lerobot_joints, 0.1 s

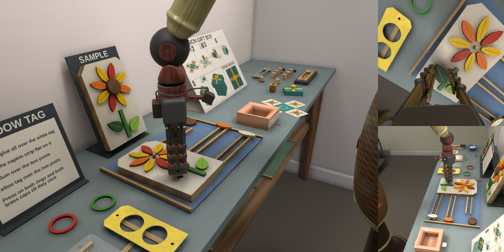R joints -39 40 25 84 -1 31 -9, 512 390 73, 0 -1 -100, 75 -66 1, 34. Torso joints 327. Camera 67 814 465, 62 -66 -43, -74 -68 -3
{"j1.pos": -39.0, "j2.pos": 40.2, "j3.pos": 24.8, "j4.pos": 83.6, "j5.pos": -0.7, "j6.pos": 31.5, "j7.pos": -9.2, "grip.pos": 25, "t1.pos": 327.3}

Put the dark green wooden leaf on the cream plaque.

{"j1.pos": -39.2, "j2.pos": 40.8, "j3.pos": 24.9, "j4.pos": 83.3, "j5.pos": -0.2, "j6.pos": 31.3, "j7.pos": -11.0, "grip.pos": 18, "t1.pos": 327.3}
